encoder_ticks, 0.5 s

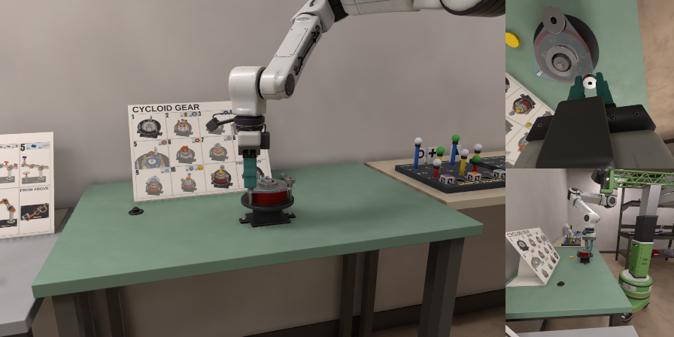R joints -13 97 -127 122 74 -55 -117, 561 365 118, 0 0 -100, -96 26 0, 25. Torso joints 537. Base. Camera -262 557 389, 93 -22 -28, -24 -97 -1
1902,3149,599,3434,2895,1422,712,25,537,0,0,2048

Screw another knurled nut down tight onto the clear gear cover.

1944,3083,662,3432,2878,1332,1417,0,535,0,0,2048
